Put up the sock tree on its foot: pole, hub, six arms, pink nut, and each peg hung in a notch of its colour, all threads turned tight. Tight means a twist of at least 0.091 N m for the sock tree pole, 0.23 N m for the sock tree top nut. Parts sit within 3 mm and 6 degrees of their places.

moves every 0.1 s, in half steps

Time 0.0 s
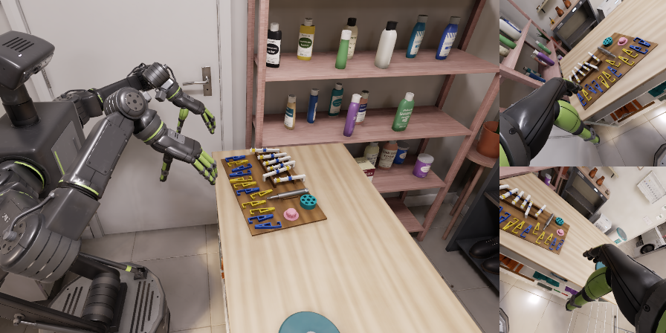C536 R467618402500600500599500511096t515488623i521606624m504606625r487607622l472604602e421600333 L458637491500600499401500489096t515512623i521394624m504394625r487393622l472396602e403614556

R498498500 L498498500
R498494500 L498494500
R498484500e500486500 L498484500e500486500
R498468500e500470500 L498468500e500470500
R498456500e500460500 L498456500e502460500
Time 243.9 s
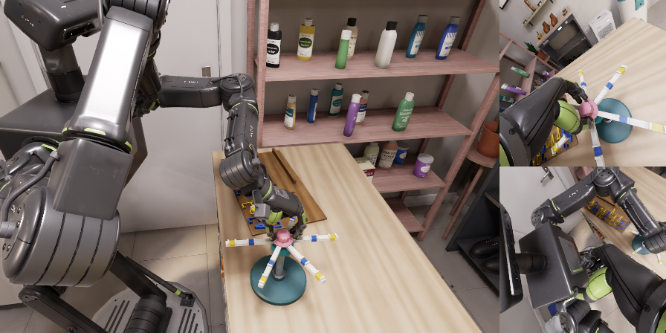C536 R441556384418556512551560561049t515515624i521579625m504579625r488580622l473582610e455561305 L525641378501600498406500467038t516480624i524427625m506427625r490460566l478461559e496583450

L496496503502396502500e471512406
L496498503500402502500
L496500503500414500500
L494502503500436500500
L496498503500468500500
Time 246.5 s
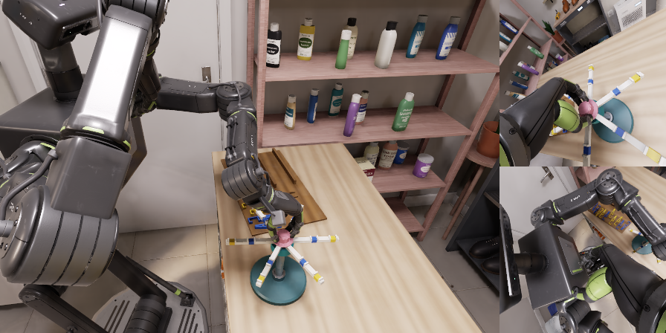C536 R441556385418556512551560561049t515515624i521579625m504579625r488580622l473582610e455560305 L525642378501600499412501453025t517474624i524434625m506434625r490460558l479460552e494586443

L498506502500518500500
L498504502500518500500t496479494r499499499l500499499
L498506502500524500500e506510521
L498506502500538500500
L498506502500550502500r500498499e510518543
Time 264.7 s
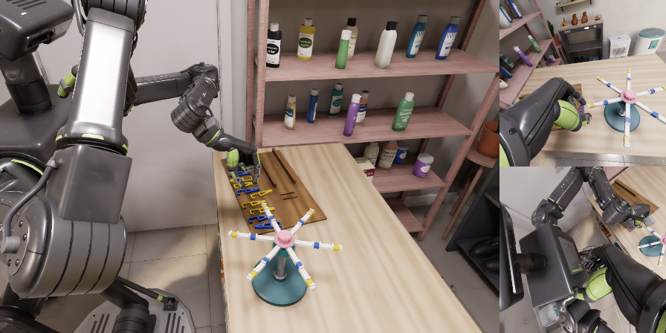C536 R431556378418557500541560569049t515515624i521579625m504579625r488580622l473582610e460562304 L504625407522590463412502453010t515471624i515435626m506456574r490460567l479461560e471591491

hold
hold
hold
hold
hold
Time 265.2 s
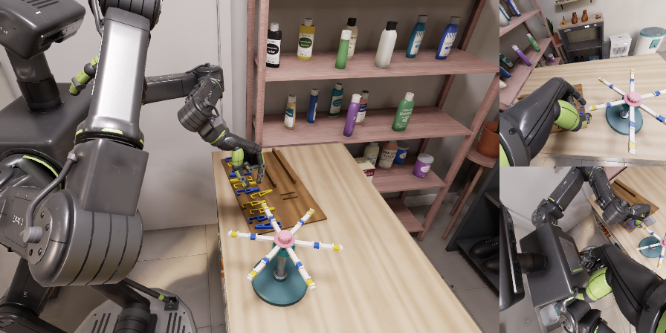C536 R434556381417556500541561568049t515515624i521579625m504579625r488580622l473582610e460562305 L506626409521590462412501453010t515471624i515435626m506456574r490460567l479461560e471591492

hold
hold
hold
L503500504500502500500t500502500i500499500
L509502506500508502500t500503500i500497500
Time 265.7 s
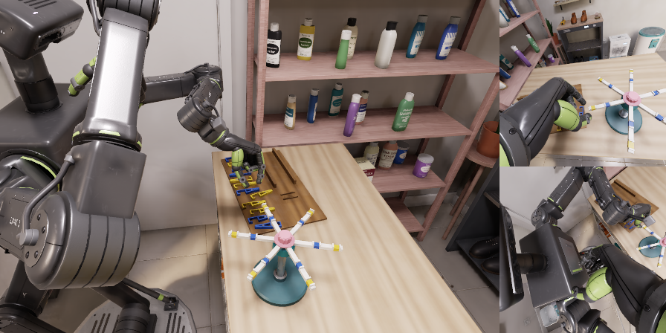C536 R434556381417556500541561568049t515515624i521579625m504579625r488580622l473582610e460562304 L506626408521590462411501454010t515471624i515435626m506456574r490460567l479461560e471591492

L522508510502516508500
L534526516503528518500
L541542521503540526500
L543552524500550533500
L541556525497556535500
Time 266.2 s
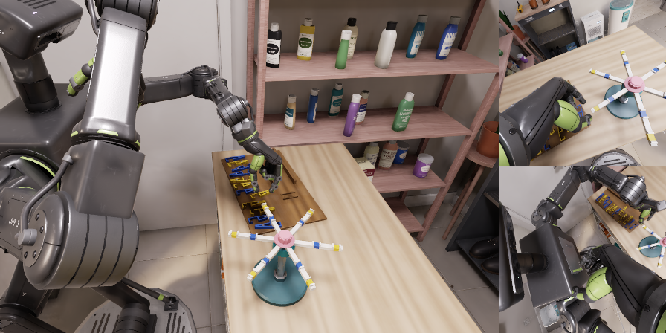C536 R434556381417556500541560568049t515515624i521579625m504579625r488580622l473582610e460562304 L516637413485592463403480488014t515473624i515433626m506456574r490460567l479461560e467595499

L535556522493562528500
L530554519489564518500
L526552517485566507500
L524550518483566497500
L520550517485566487500
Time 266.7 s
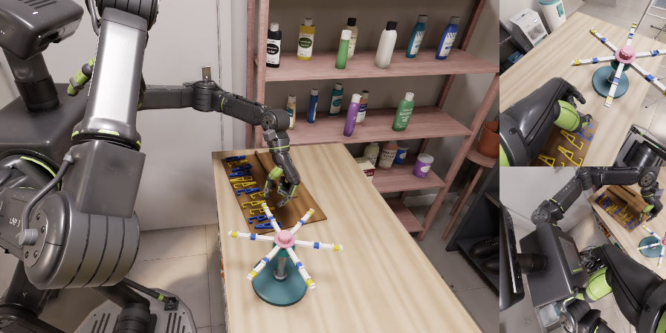C536 R434556381417556500541560568049t515515624i521579625m504579625r488580622l473582610e460562304 L523652419456585473417472548014t515473624i515433626m506456574r490460567l479461560e467606496

L515548515488564478500
L513544516489562474500e503530475
L511544516490562469500e507526472
L509546515492562469500e506526466
L509548515494562471500e512522455
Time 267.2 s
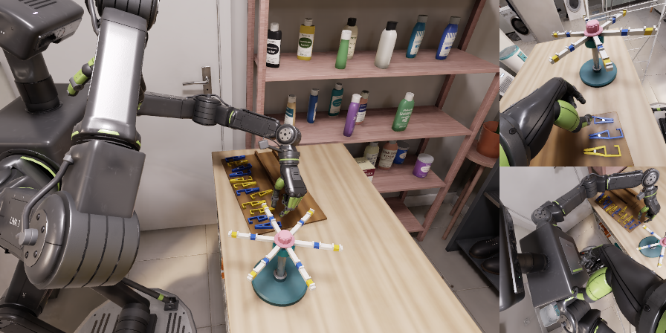C536 R434556381417556500541560568049t515515624i521579625m504579625r488580622l473582610e460562304 L528666423467593488455496589014t515473624i515433626m506456574r490460567l479461560e468615489

L511550514497558474500
L509548513498552480500
L503542507500534488500
L501534504501516494500
L496518503
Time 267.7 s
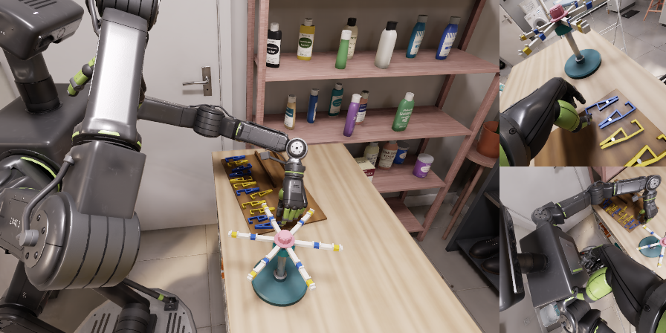C536 R434556381417556500541560568049t515515624i521579625m504579625r488580622l473582610e460562304 L530677426476597496486501599014t515473624i515433626m506456574r490460567l479461560e471619476

L496504503500502500500
hold
hold
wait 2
L498496498
R496498501
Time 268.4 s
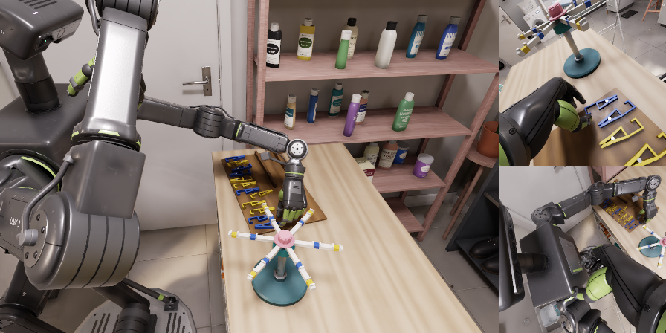C536 R434556381417556500541560568049t515515624i521579625m504579625r488580622l473582610e460562304 L530678426476597496487501599014t515473624i515433626m506456574r490460567l479461560e472619475

hold
hold
L496506499502498500500
L495514497
L498518498502500498500
